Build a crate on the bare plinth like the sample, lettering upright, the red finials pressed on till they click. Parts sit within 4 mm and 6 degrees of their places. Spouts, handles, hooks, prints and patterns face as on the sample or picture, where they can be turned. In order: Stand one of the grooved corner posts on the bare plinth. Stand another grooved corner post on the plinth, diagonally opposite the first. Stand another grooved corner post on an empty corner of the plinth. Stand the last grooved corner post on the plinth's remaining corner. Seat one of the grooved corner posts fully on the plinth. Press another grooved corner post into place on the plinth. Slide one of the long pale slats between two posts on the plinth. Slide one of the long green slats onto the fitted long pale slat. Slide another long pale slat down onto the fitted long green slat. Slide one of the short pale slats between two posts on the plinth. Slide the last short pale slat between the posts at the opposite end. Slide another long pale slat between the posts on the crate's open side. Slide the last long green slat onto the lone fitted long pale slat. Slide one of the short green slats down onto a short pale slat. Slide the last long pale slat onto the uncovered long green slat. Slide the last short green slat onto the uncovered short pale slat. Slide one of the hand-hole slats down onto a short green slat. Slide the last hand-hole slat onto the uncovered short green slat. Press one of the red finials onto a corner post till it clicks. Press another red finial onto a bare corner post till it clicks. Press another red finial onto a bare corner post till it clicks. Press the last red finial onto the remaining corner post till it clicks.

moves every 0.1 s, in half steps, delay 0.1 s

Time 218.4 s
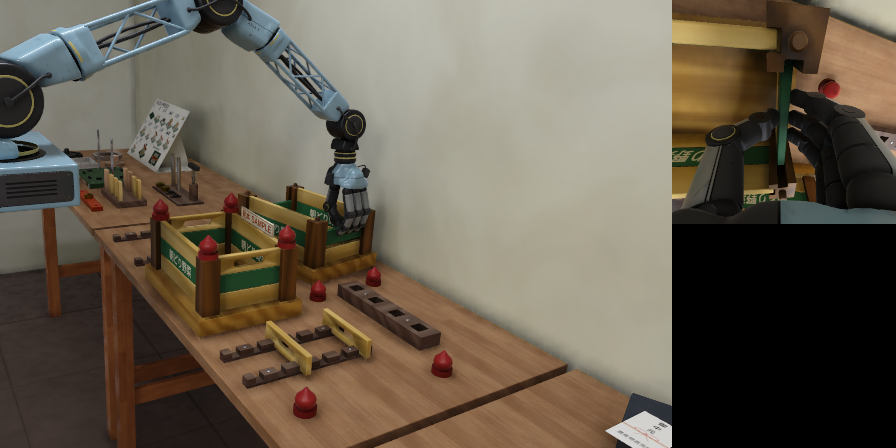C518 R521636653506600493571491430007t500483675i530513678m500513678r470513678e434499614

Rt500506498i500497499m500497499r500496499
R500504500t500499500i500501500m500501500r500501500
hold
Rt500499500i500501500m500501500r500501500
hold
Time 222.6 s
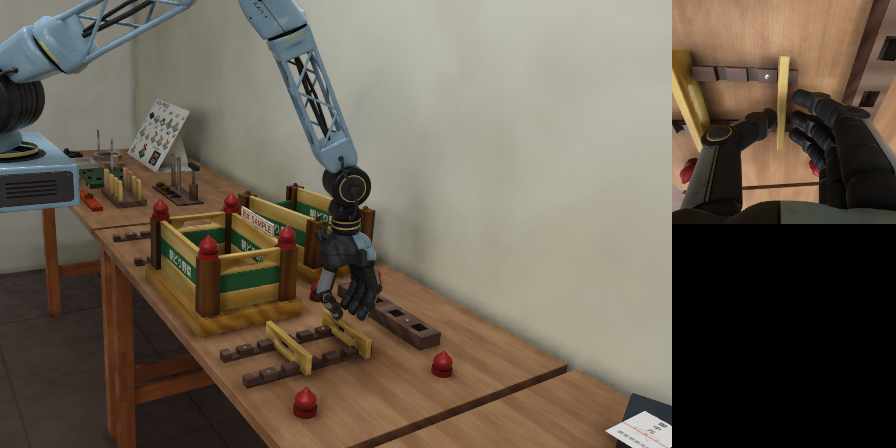C518 R520649549508600504583491555017t500479675i530519678m500519678r470519678e457481530

R500538500
R500530500
R500518500
R500508500
hold
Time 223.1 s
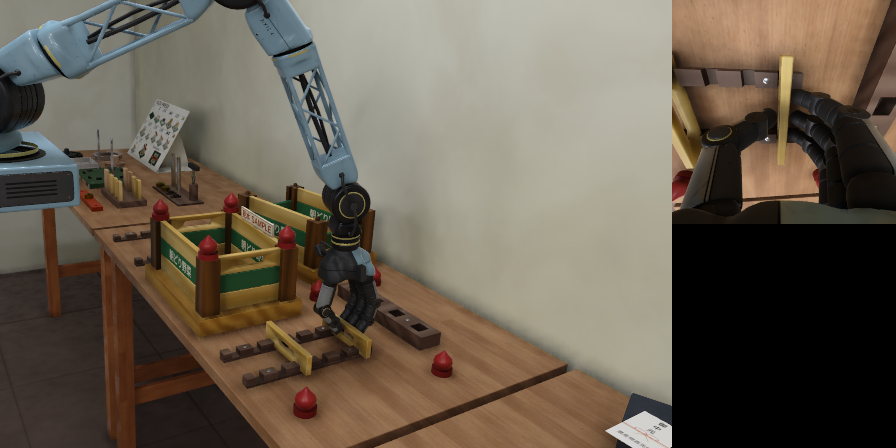C518 R521657549508600504583491555017t500479675i530519678m500519678r470519678e461487531

R500500500
Ri500498500m500499500r500498500
Rt500504500i500495500m500495500r500495500
Ri500495500
Ri500495500m500495500r500495500
Rt500501501i500494500m500495500r500495500
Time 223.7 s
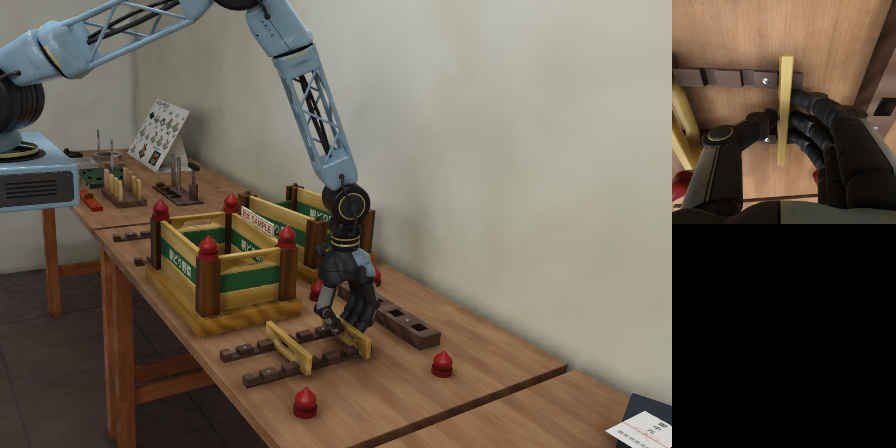C518 R521657549508600504583491555012t500481675i530516678m500516678r470516678e461487531

Ri500499500m500499500r500499500
Rt500509496i500496498m500496498r500496498
Rt500519491i500492496m500493496r500492496
Rt500525488i500488495m500489495r500488495
Rt500523489i500488495m500489495r500488495
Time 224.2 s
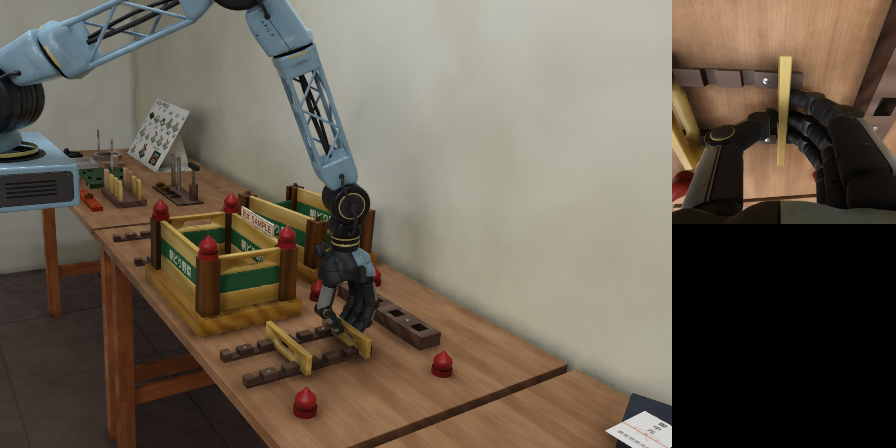C518 R521657549508600504583491555008t500482675i530513678m500513678r470514678e461487531

Rm500488495
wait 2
R500486500
R499470501
R499446511500502500500
R499434525500504500500
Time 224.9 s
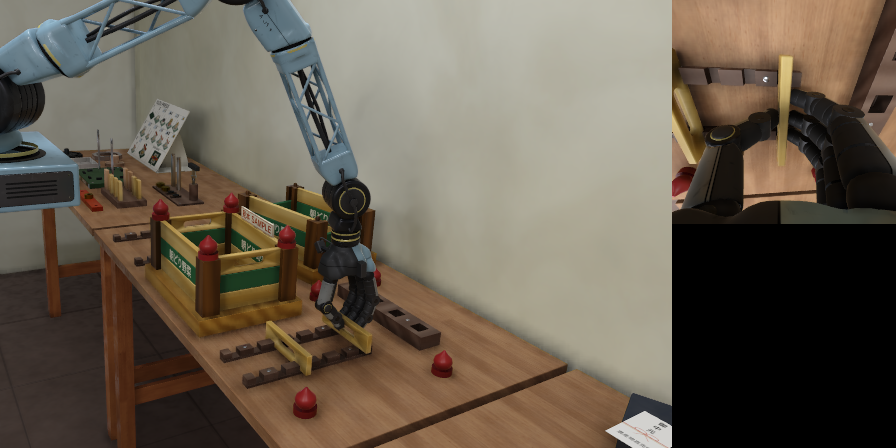C518 R520653549508600504583491554007t500483675i530513678m500513677r470513678e460485531

R501434552500512500500
R499444576499522501500
R499454592499532501500
R499460595500536500500
R499464595500540500500
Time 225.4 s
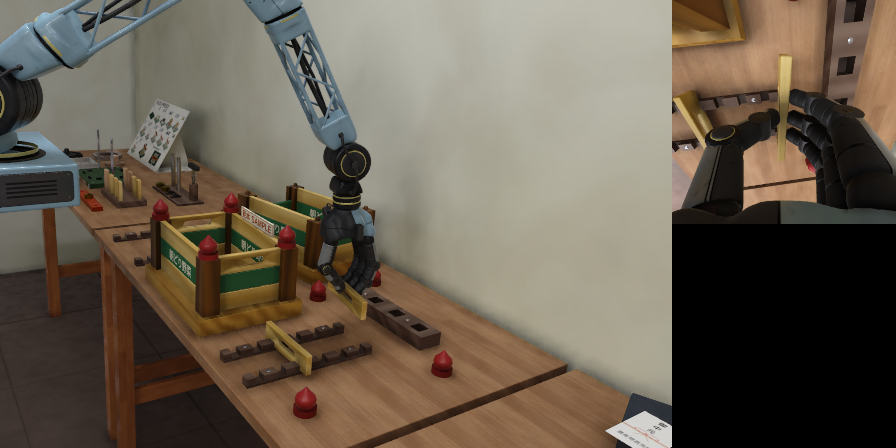C518 R521638568509600502593491535007t500483675i530513678m500513677r470513678e451474548

R499464595500540500500
R499462598500540500500e470488581
R498464596500540500500
R499464595500540500500
R499464598499540499500
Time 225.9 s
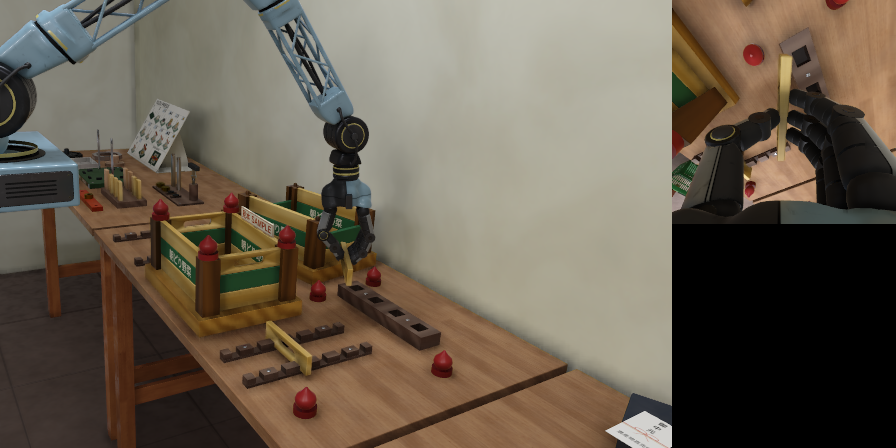C518 R521628592509600500600491500007t500483675i530513678m500513677r470513678e444471569

R500464599499540499500
R501464596499540499500
R501466594500540500500
R501466596500540497500
R499466598500540497500
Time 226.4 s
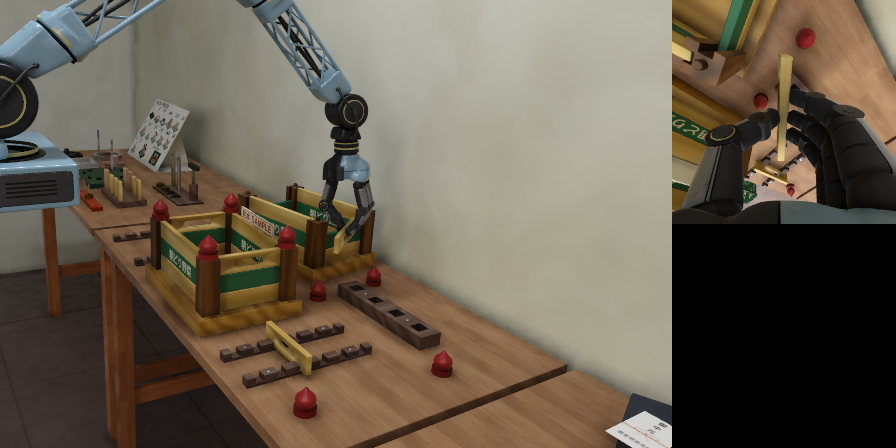C518 R521620615509600496594490468007t500483675i530513678m500513677r470513678e436472585

R499466598499540499500
R501468596500540500500
R501470596500538500500
R501472596499532499500
R500478589499526499500
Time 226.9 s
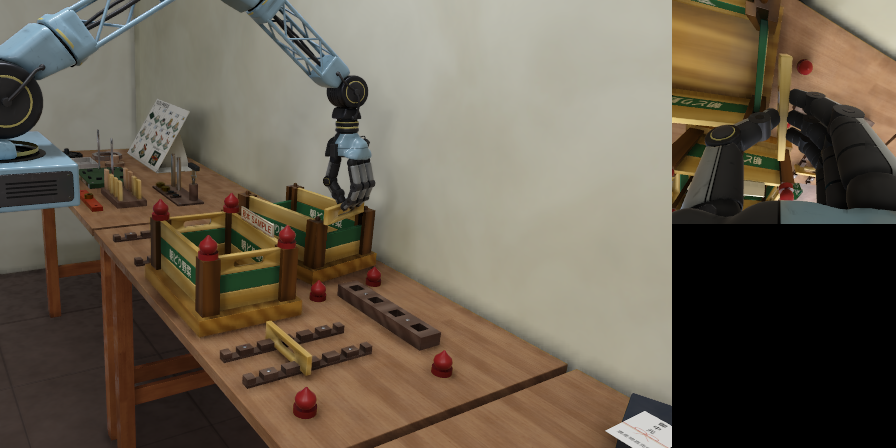C518 R521611642508599493576489436007t500483675i530513678m500513677r470513678e428480605

R499498568500516500500
R501516540
R502522517501502499500
R500518506
R499510499
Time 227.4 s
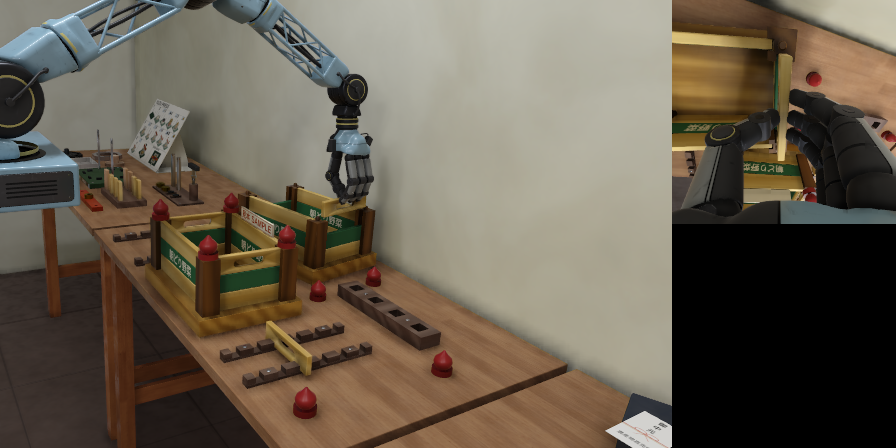C518 R521613653508599492570489430007t500483675i530513678m500513677r470513678e428486611

hold
hold
Ri500487495m500489496r500487495
R500498500
R500490500497500503500
R499480499493500504500
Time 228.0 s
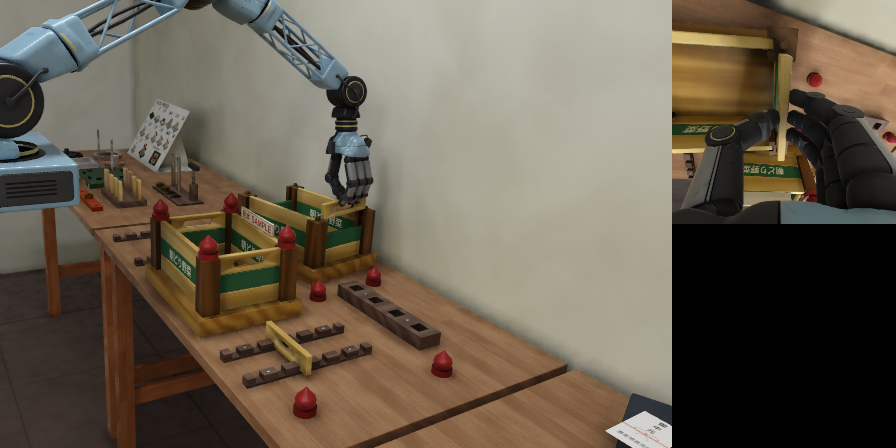C518 R521614653508599492570489430007t500483675i530513678m500513678r470513678e428486611

R497476497488502505500
R497480494488502505500
R497500494491502505500
R499520496
R500526497
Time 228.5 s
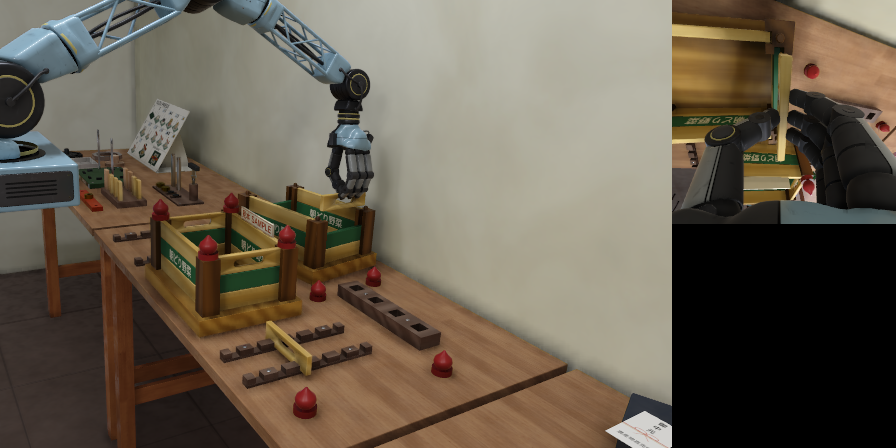C518 R521609652504599485570486430007t500483675i530513678m500513678r470513678e428488613

R501516501
R500506500
hold
hold
hold
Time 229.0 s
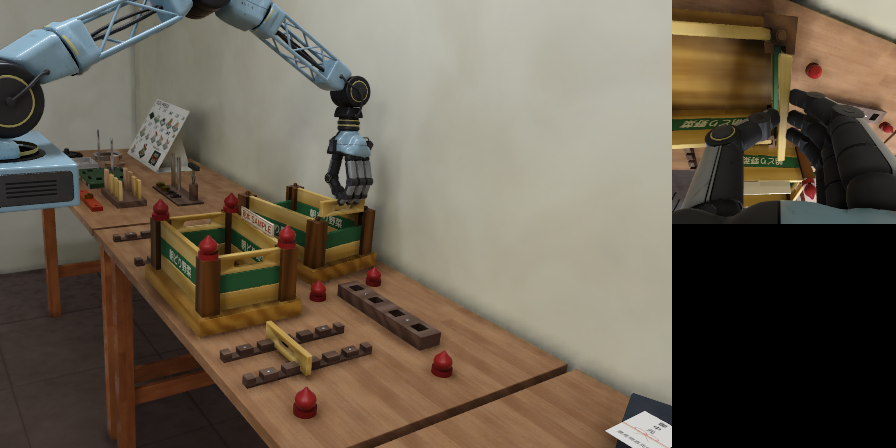C518 R520613651503599484570486430007t500483675i530513678m500513678r470513678e429491613

R501500501503500500500
R503500503
R503502503504500502500
R504504504504500502500
R503504503
R500508503503502500500
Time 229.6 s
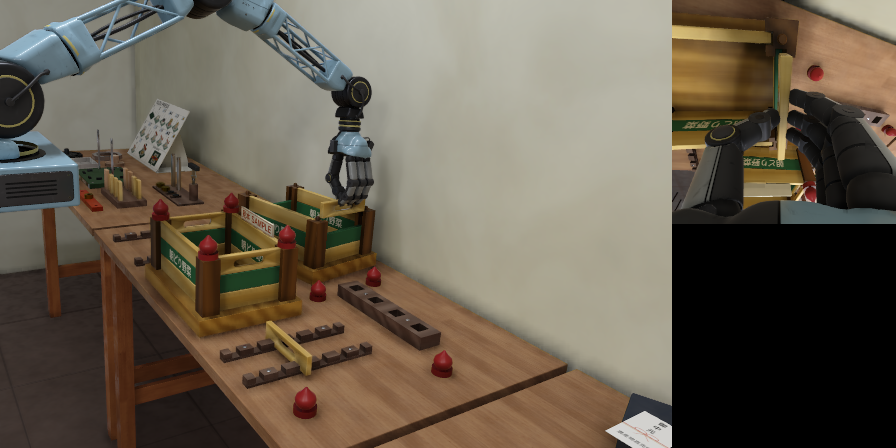C518 R521614652503599487570489430007t500483675i530513678m500513678r470514678e430491612

R500520503
R500528500
R500524500
R500508500
hold
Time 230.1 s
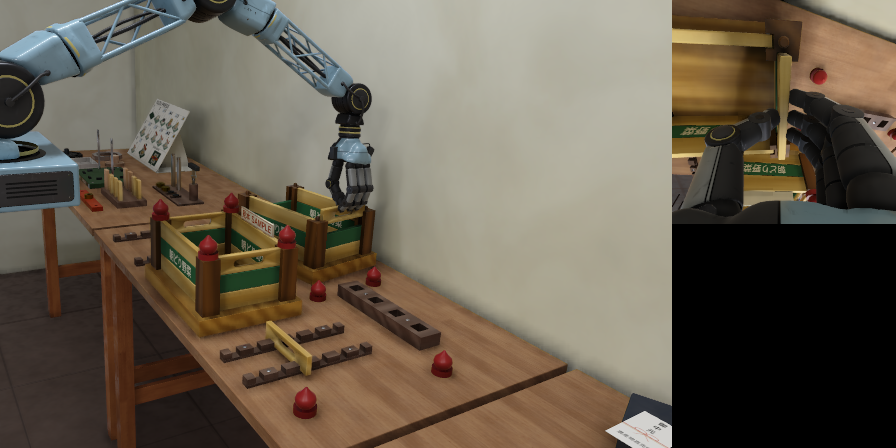C518 R521619653503599488570490429007t500483675i530513678m500513678r470514678e431493613

hold
R500510500
R500520500
R500532500
R500536500
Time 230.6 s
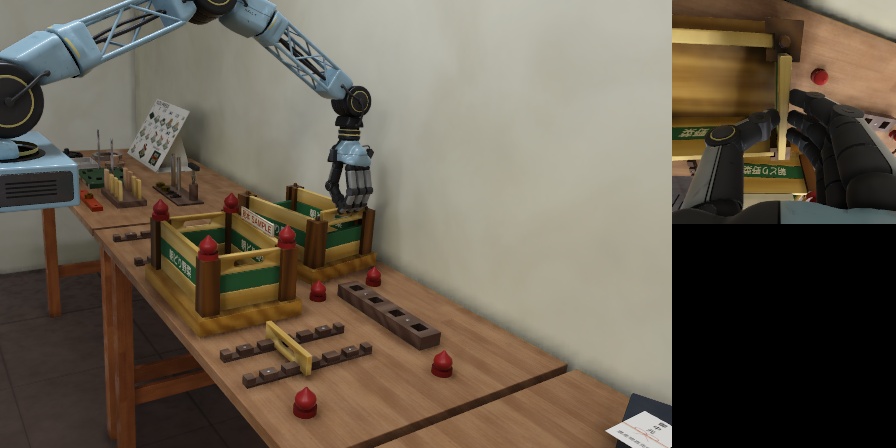C518 R521620653503599488570490429007t500483675i530513678m500513678r470514678e431494613

R500532500
R500520500500500500500t500516493i500490496m500491497r500490496
Rt500505498i500497499m500497499r500496499
Rt500499500i500501500m500501500r500501500
hold
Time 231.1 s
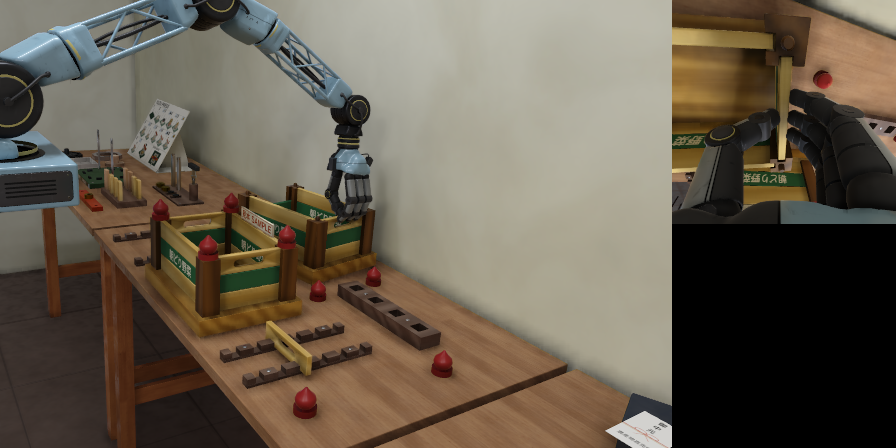C518 R521625653503599488570490429007t500483675i530513678m500514678r470514678e432497614

Rt500499500i500501500m500501500r500501500
hold
hold
R500486500t500498500i500502500m500502500r500502500
R500470497r500503500
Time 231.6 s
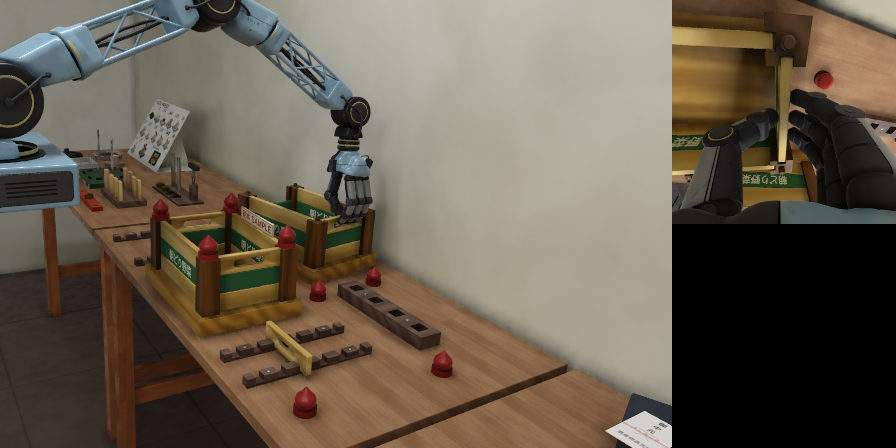C518 R521627653503599488570490429011t500481675i530515678m500516678r470516679e433498614

R502448487500498500500t500498500
R506438471500494500500i500502500m500502500
R512446438500486500500i500503500m500502500r500502500
R513462407500480500500
R513478386501472501500t500500501
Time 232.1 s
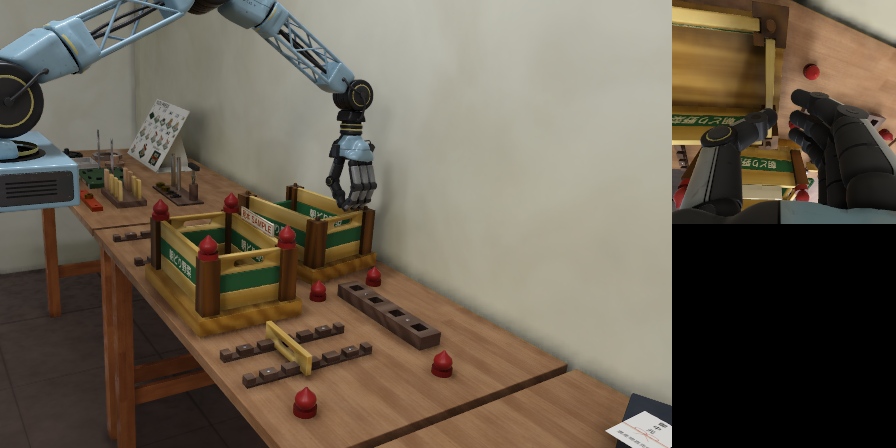C518 R523614641504599488576489435016t500479675i530519678m500519678r470519679e431485607

R509488382503466500500
R506498379501464499500r500500499
R499504380501464499500
R495508381500464500500
R489510380501464501500
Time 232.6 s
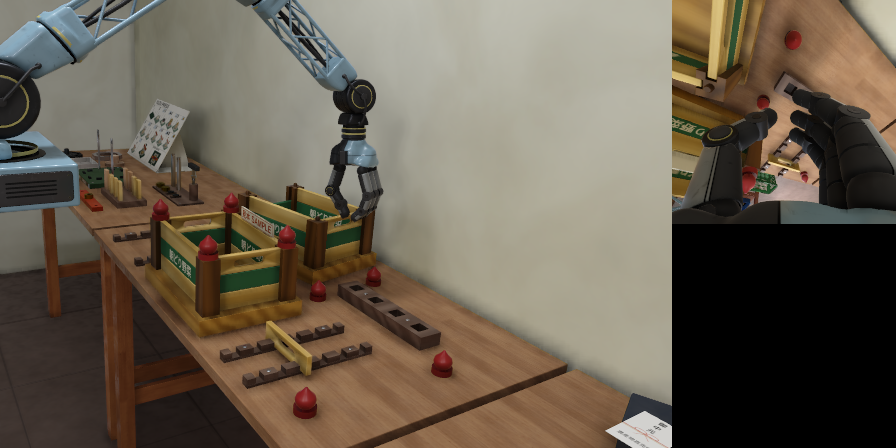C518 R524613614507599491591490459017t500479676i530519678m500519678r470520678e433473592

R487512380501464501500
R481512380501464501500
R474516384501464501500
R469516385503466500500
R466518388503466500500
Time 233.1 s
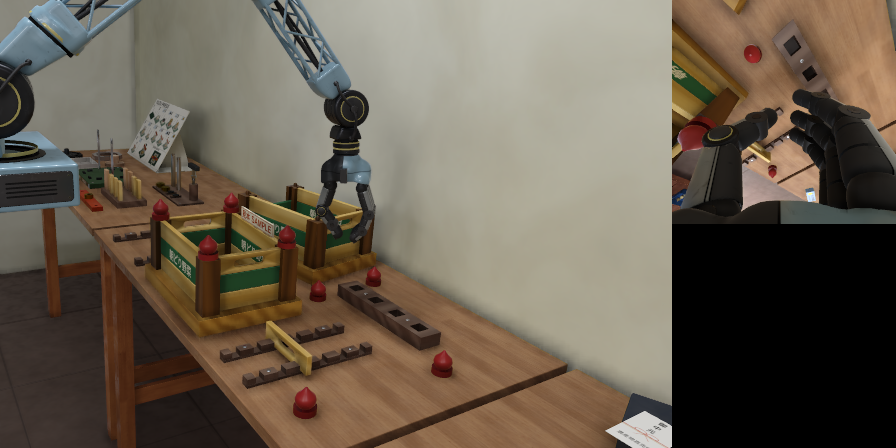C518 R519617583509599495599491490017t500479676i530519679m500519678r470520678e436464571

R461522387501464501500
R456524391501464501500
R450528394501464501500e507486400
R447530397501464501500
R446536398501464501500
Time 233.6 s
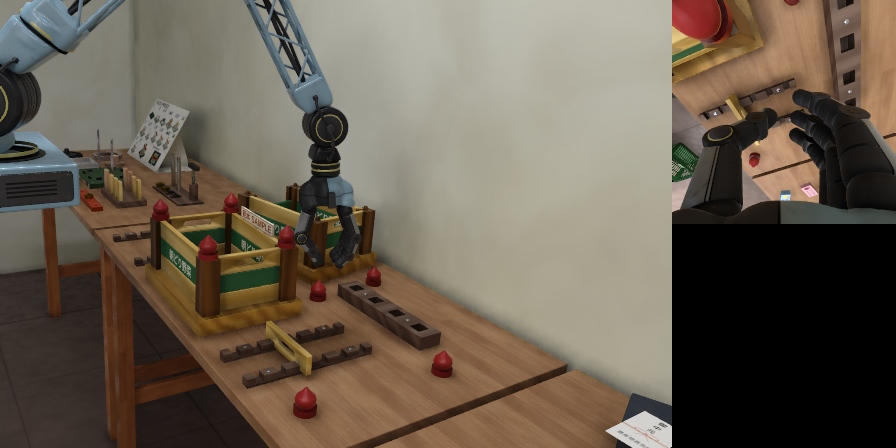C518 R508623555509600500597491522017t500479676i530519679m500519678r470520678e438458547

R444542405501464501500
R441552410501466501500
R445564421501470501500
R452572435501474501500
R470570460501482501500
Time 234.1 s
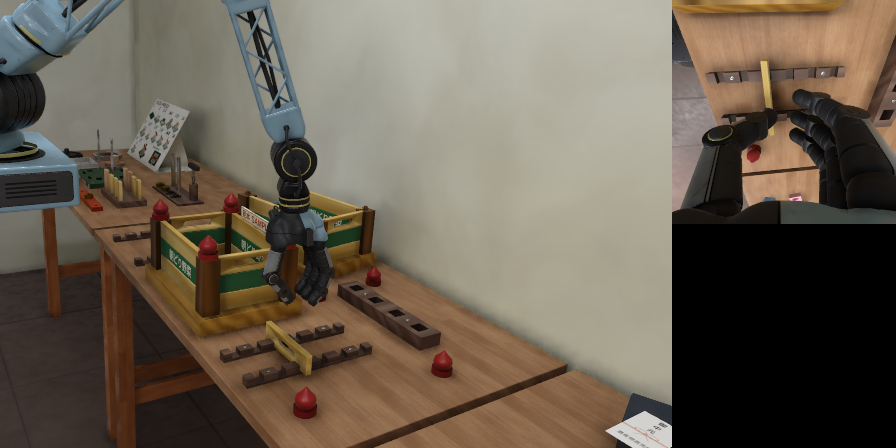C518 R493637533508600503586491550017t500479676i530519679m500519678r470520678e441461524

R485560481500490500500
R496540496
R499524501
R500510500
hold
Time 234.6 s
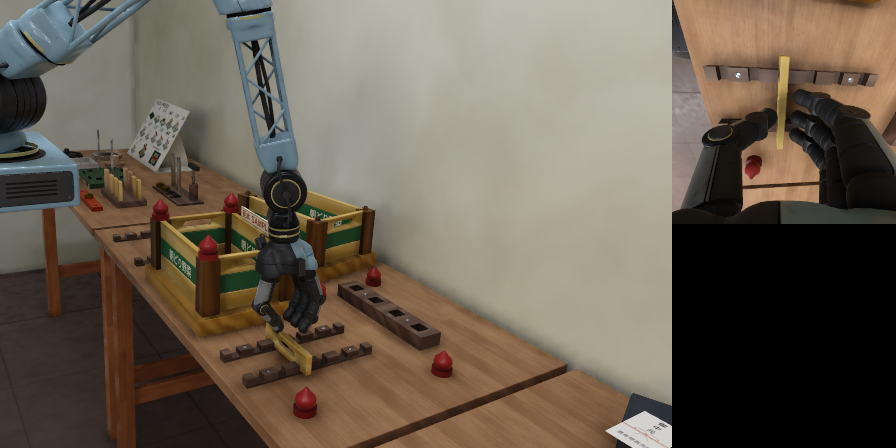C518 R490648529507600504583491555017t500479676i530519678m500519678r470520678e448469519

hold
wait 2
R500510500
R500522500
R501534501500502500500
R501538501
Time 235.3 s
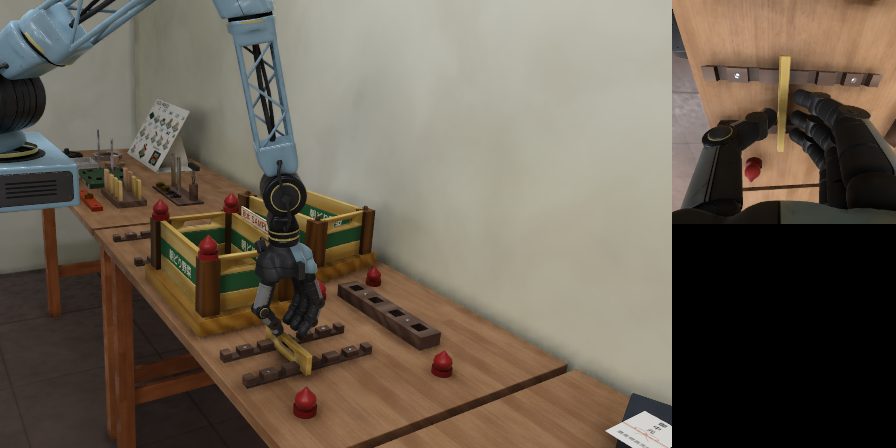C518 R490650529508600504583492555017t500479676i530519678m500519678r470520678e450471519

R500532500
R500520500
R500508500
R500502500
hold
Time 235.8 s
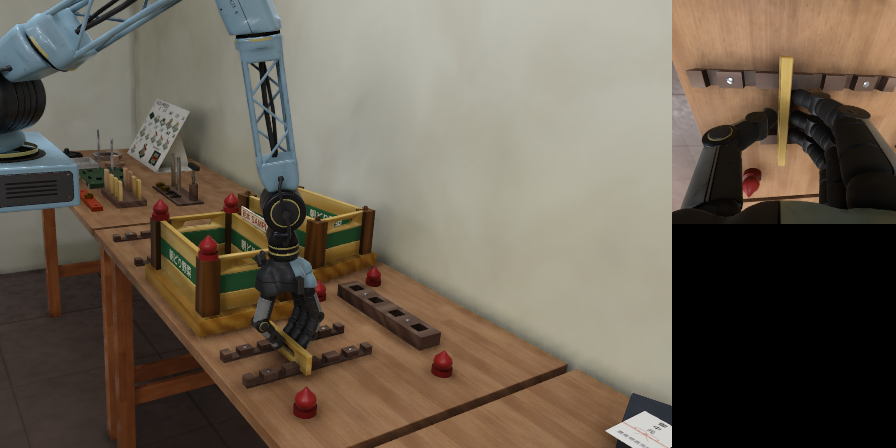C518 R490657529507600504583492554017t500479676i530519678m500519678r470520678e454477520

Rt500504500i500495500m500497500r500497500
Rt500505500i500494500m500495500r500496500
Rt500505500i500494500
Rt500505500i500494499m500495500r500496500
Rt500500499i500499499m500500499r500496500
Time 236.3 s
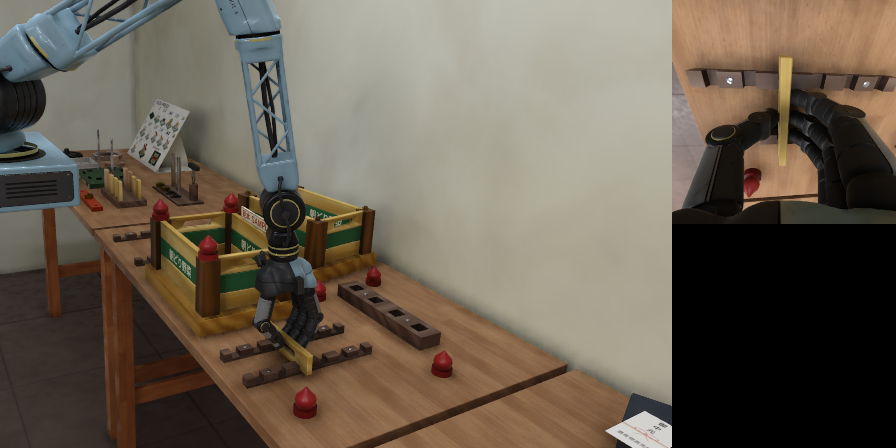C518 R490657529508600504583491554010t500482676i530515679m500516678r470517678e454477520

Rt500505498i500496499m500497499r500499500
Rt500514494i500492497m500493497r500495498
Rt500523489i500487495m500489496r500491496
Rt500525488i500486494m500487495r500488495
hold
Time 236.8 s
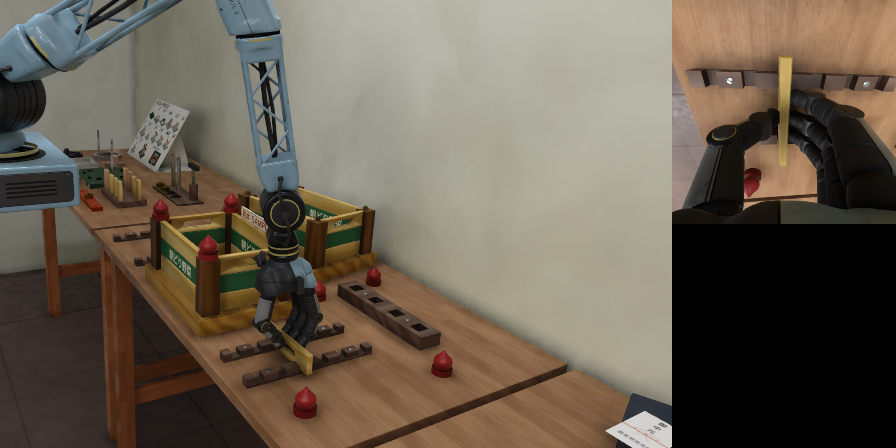C518 R490657529508600504583491554007t500484675i530514678m500514678r470515678e454477521

hold
R500486500
R500468500
R499440501
R497416503500502500500
R495398510500506500500
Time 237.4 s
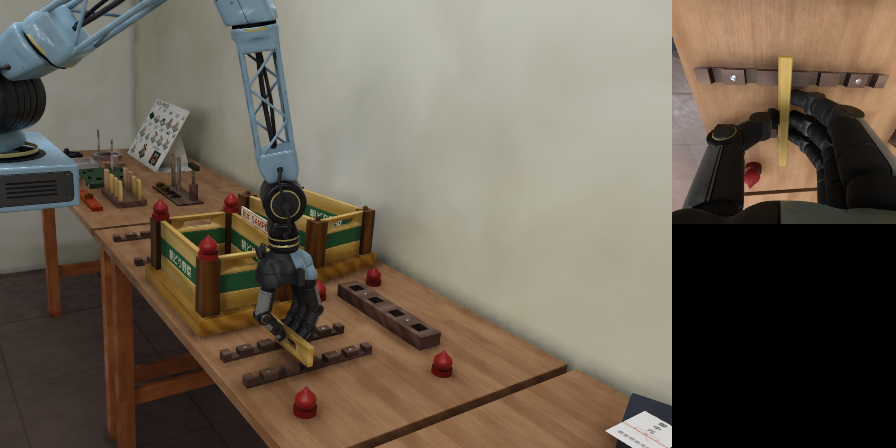C518 R490651529508600504583491554007t500484675i530513678m500514678r470515678e450472520

R490390519501512501500
R484392533501518501500
R478396544499520501500
R473404559499522501500
R469412571500524500500
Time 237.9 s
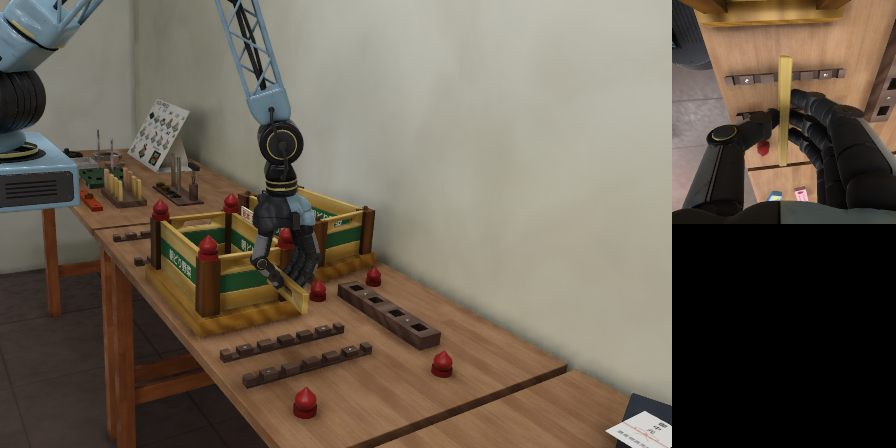C518 R487624535509600503589491544007t500484675i530513678m500514678r470515678e431451525

R466424579501524501500
R464434586501522501500
R464446594500522500500
R463456603500522500500e447474558
R463464606500524500500e458482546
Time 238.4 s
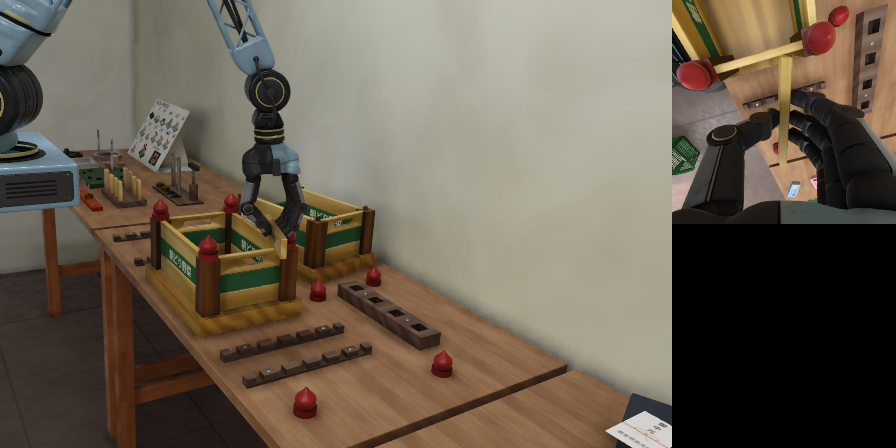C518 R479605556510600502596490525007t500484675i530513678m500514678r470515678e412438541

R467470607501524501500e464488543
R469478606501522501500e470494551
R470482607500522500500e474498555
R472488609500522500500
R476492611500522500500
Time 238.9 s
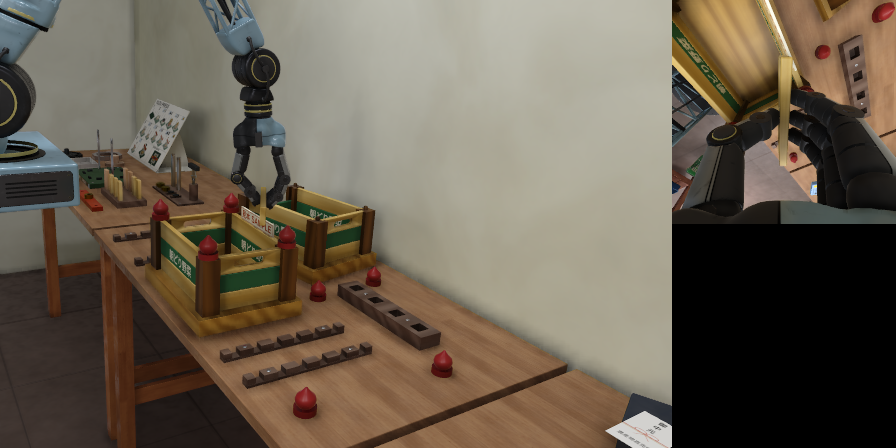C518 R470597586510600500599490502007t500484675i530513678m500514678r470515678e401435557

R478496614500522500500
R480498615500524500500
R480502615501524499500t500523489r500487494
R484504614501522499500
R485506615501522499500
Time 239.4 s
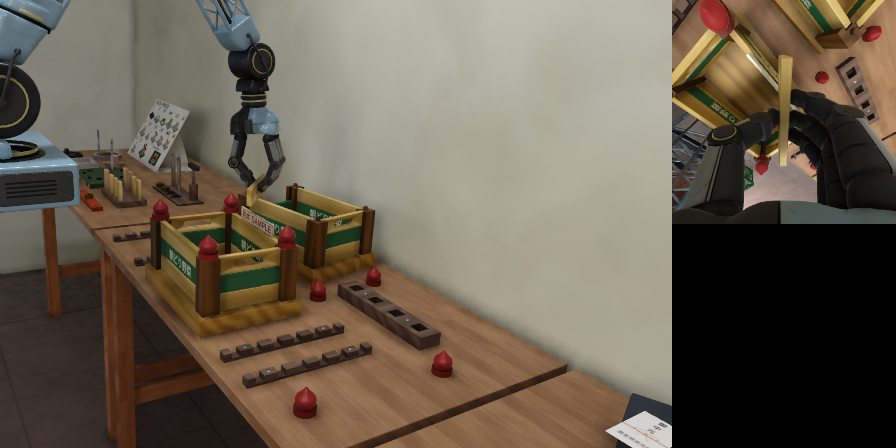C518 R465597613510599498598490484007t500484675i530513678m500514678r470515678e399438571

R490506617501524499500
R492506617500524500500
R497506616500522500500
R498508615501522499500
R500510616501522499500
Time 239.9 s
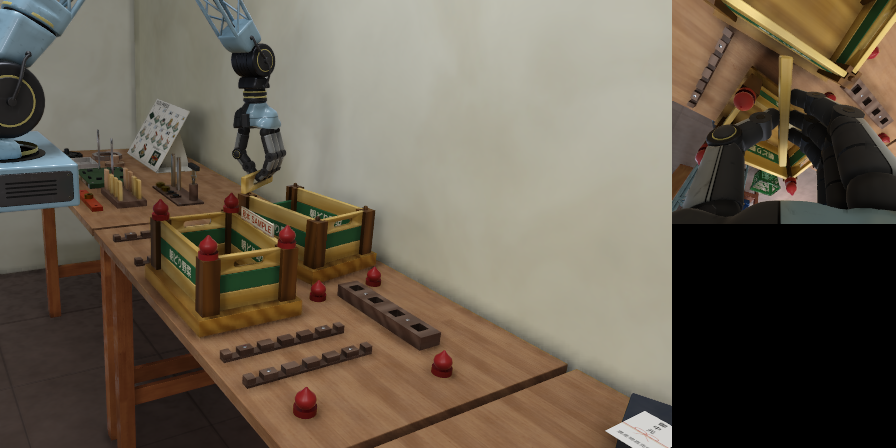C518 R463598643509599495593490464007t500484675i530513678m500514678r470515677e398446590

R502510616501522499500e505550568
R507510615501524499500e508554568
R508512614501524499500
R509512615501522499500
R512516615501522499500
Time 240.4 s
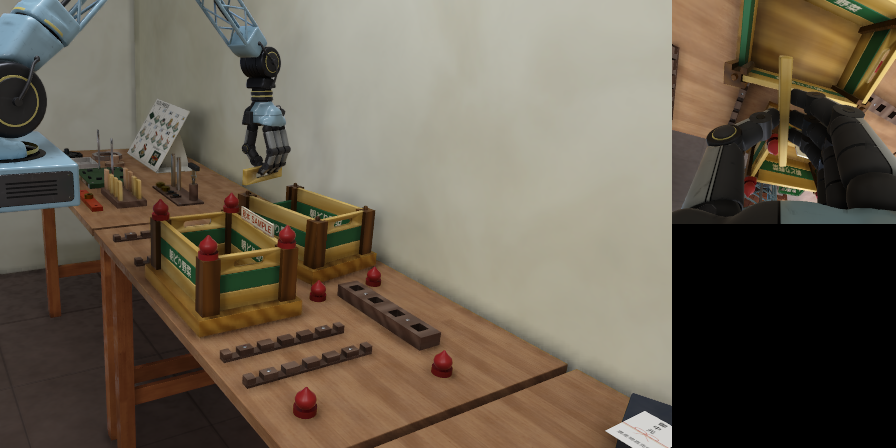C518 R464601672509599494583489445007t500484675i530513678m500514678r470515677e399460608

R515520613501522499500
R518526607501520499500
R517530600501514499500
R513536572501508499500
R507542537
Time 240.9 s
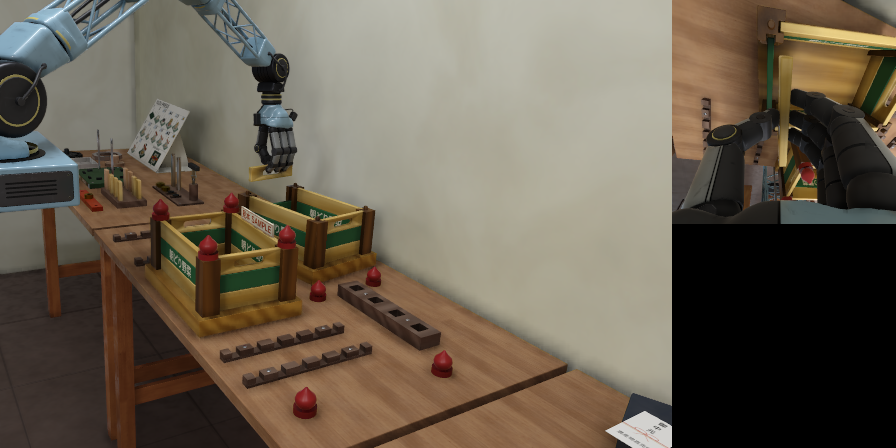C518 R468606701508599492572489431007t500484675i530513678m500514678r470515677e402481626

R502534511
R501522501
R500510500
hold
hold
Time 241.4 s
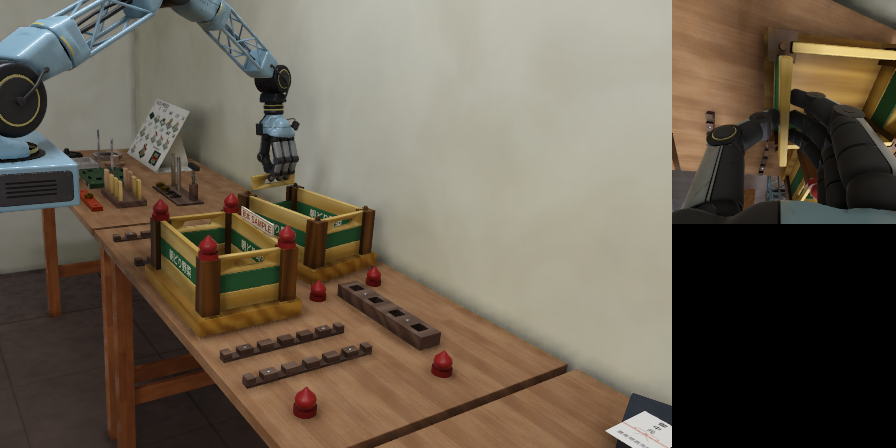C518 R469614706508599492571488431007t500484675i530513678m500514678r470515677e403488630

hold
R499502499501502501500
R499506499501504501500
R499510499501504501500
R500512500
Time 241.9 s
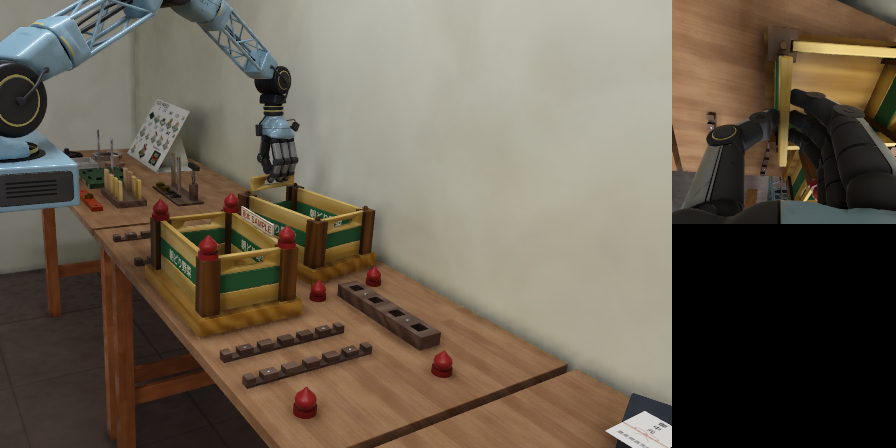C518 R469614706508599493570489429007t500484675i530513678m500514678r470515677e403488630

R500522500
R500528500
R499522499
R500508500
hold
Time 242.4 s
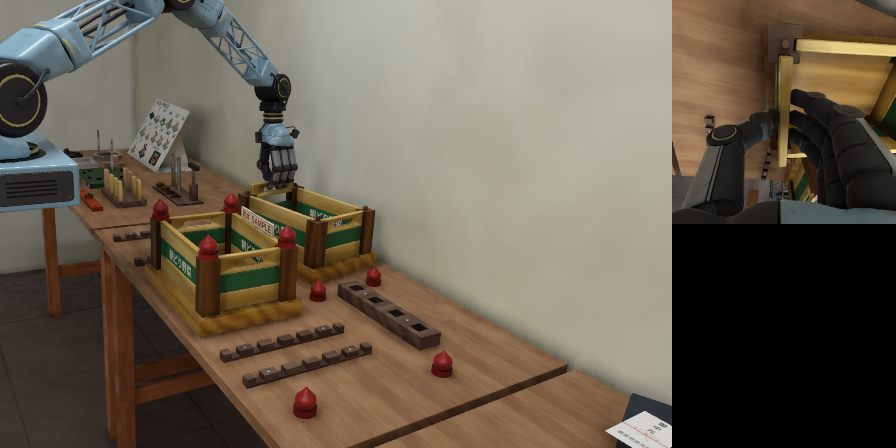C518 R468620706507599493570490429007t500484675i530513678m500514678r470515677e404491631

hold
R500510500
R500522500
R500534500
R500538500
